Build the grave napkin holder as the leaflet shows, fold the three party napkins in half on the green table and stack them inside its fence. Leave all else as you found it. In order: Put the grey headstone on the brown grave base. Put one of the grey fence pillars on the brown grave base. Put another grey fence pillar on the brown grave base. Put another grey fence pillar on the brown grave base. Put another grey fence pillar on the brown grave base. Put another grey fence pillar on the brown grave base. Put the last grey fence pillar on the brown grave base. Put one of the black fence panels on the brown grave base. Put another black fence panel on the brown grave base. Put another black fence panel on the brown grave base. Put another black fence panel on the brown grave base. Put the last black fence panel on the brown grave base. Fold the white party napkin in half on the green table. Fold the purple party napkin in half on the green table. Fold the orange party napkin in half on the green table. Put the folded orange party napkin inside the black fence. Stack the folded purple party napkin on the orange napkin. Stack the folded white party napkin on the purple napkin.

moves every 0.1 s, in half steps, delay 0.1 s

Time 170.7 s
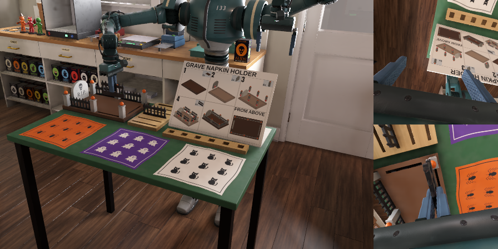C525 R421625600500600500459500409006e411561675 L587569559500600501409500542110e645516606

R481574505
R496572501
R500558500
R500538500
R500522500
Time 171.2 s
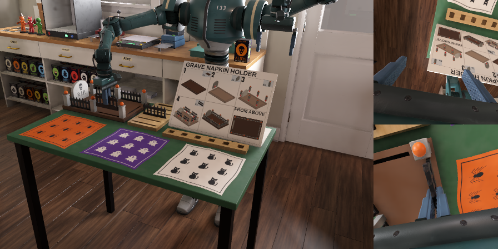C525 R416642601499600501459500409006e413568674 L587570559500600501409500542110e645516606

R500510500
hold
hold
hold
R499504504
R501508508
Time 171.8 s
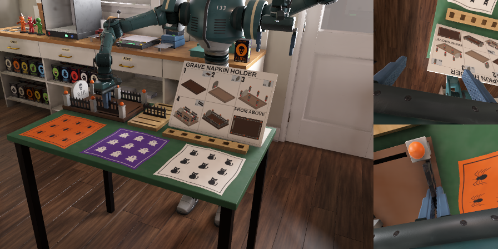C525 R416644601499600500459500409006e413569674 L587570559500600501409500542110e645516606

R501512508
R499510504
R500510502
R500508500
R500508500
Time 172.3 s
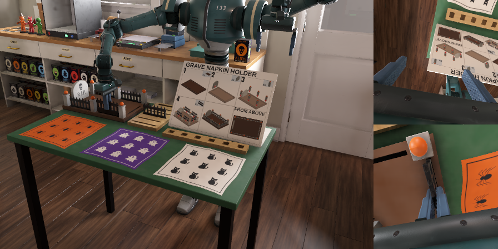C525 R416647603499600500459500409006e413570674 L587570559500600501409500542110e645516606

R500508500
R500510500
R500510500
R500510500
R500510500
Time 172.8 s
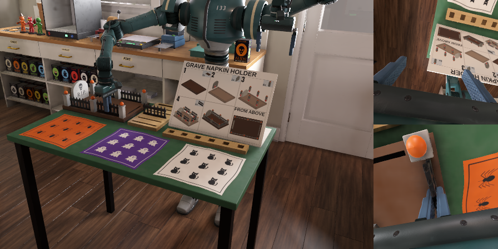C525 R416649603499600500459500409006e414571674 L587570559500600501409500542110e645516606

R500510500
R500506500
hold
hold
R500502502500500500522
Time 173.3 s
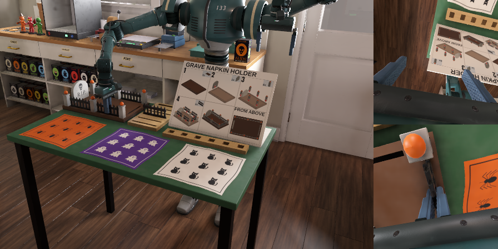C525 R416651603500600500459500409006e414572674 L587569559500600501409500542110e645516606

R500500502
R500498500
hold
hold
hold
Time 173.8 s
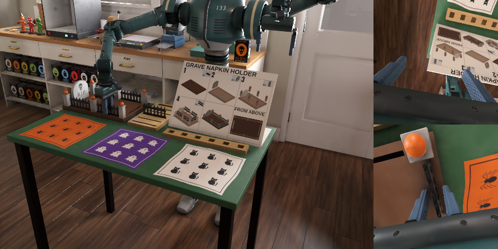C525 R416650603500600500459500409028e414571674 L587570559500600501409500542110e645516606

hold
hold
hold
hold
R500492500e498492500
R500484500e496486499
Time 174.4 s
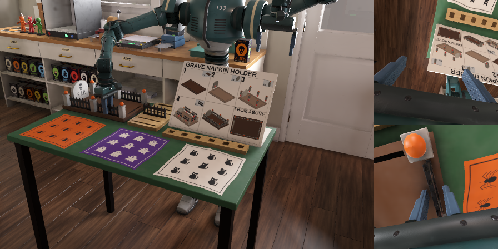C525 R416650603500600500459500409028e414571674 L587569559500600501409500542110e645516606

R500468500
R500454500
R502434498
R508426499
R529434498500500498500
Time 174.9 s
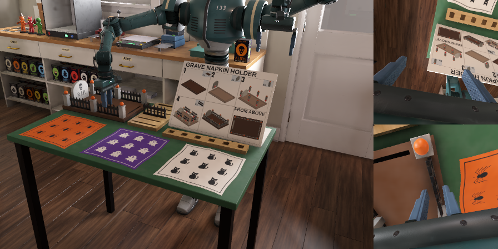C525 R417638603499600500459500409028e412565676 L586570559500600501409500542110e645516606

R555452499
R573474497
R583492499
R585500499e505498479
R585502499500502500500
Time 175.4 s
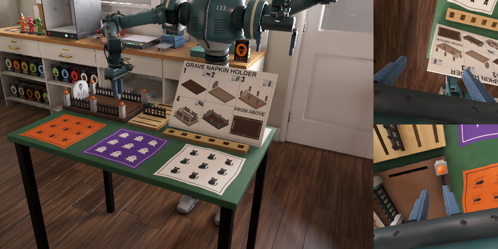C525 R434629603500600500459500409028e412564673 L587570559500600501409500542110e645516606

R585500497
R585500499
R585500499
R585502499
R583506499
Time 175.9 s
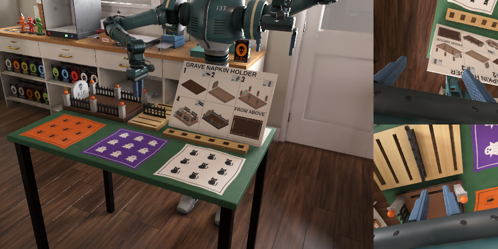C525 R457629603500600500459500409028e416566664 L587569559500600501409500542110e645516606

R575514498500502500500
R549530500
R522542501
R504536501
R500524500
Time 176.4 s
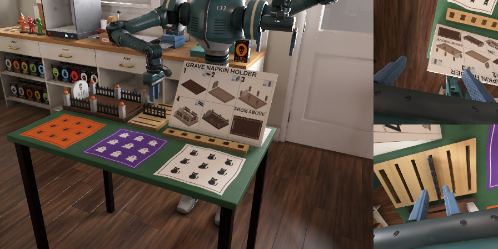C525 R470636603500600500458500409028e421571658 L587569559500600501409500542110e645516606

hold
hold
hold
R498506500
R500516500
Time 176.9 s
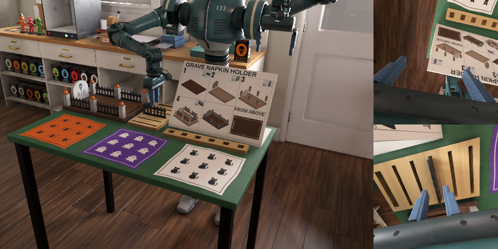C525 R470639603500600500458500409028e421572658 L587569559500600501409500542110e645516606

R500528500
R500538500e507510497
R500542500
R500542500
R500532502
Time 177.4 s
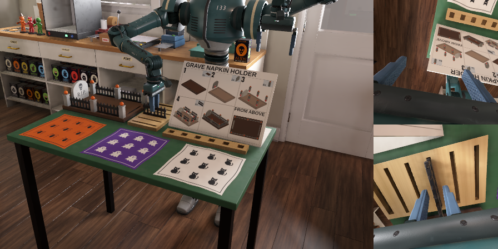C525 R470648603500600500458500409028e422576658 L587570559500600501409500542110e645516606

R500520500
hold
hold
hold
R500500500500500500494
hold
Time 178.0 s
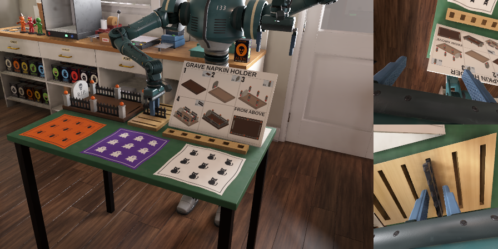C525 R470651603500600500458500409028e423577658 L587570559500600501409500542110e645516606

R500500500500500498494
R500500500500500498494
R498500500500500500494
R500500500500500500494
R500500500500500500495
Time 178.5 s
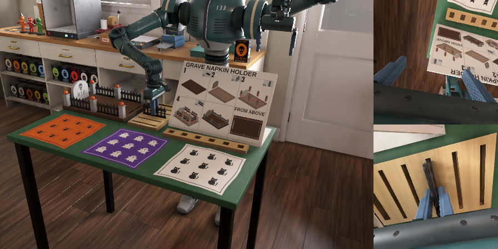C525 R470651603501600500458500409011e423577658 L587569559500600501409500542110e645516606

R500500500500500500497
R500500500500500500497
hold
hold
hold
R500492500
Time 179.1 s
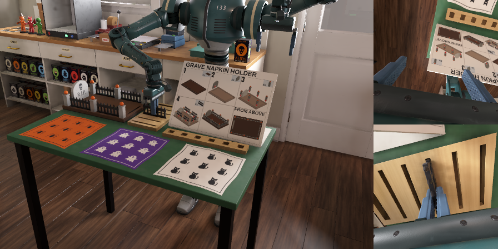C525 R470651603501600500458500409007e423577658 L587570559500600501409500542110e645516606

R500482500
R500468500
R500452500
R500434498
R500420498502500502500
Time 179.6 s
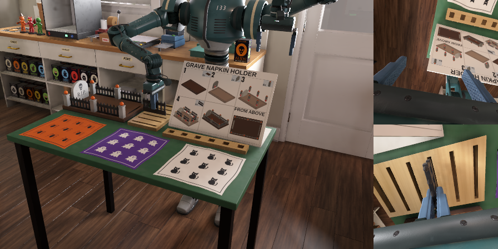C525 R470642603501600500458500409007e421574659 L587570559500600501409500542110e645516606

R493416503
R487422506500504500500e485458508
R485448508500516500500
R487476506500528500500
R487492506500534500500
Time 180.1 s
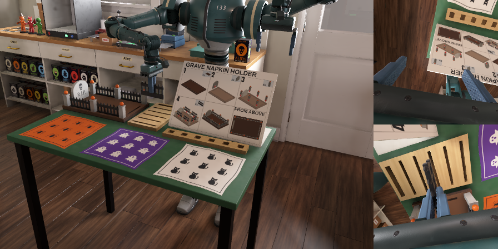C525 R467624604500600500448500415007e418565660 L587569559500600501409500542110e645516606

R485496508500534500500
R482498509500534500500
R482498511500536500500
R480500511500536500500
R478500511502534500500
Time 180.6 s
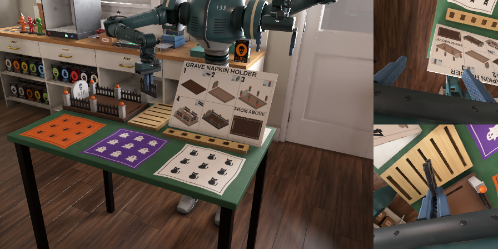C525 R462623606500600500423500436007e415565665 L587570559500600501409500542110e645516606

R478500511502534500500
R480500511500536502500
R480500511500534502500
R478500513500534500500
R480500513500534500500
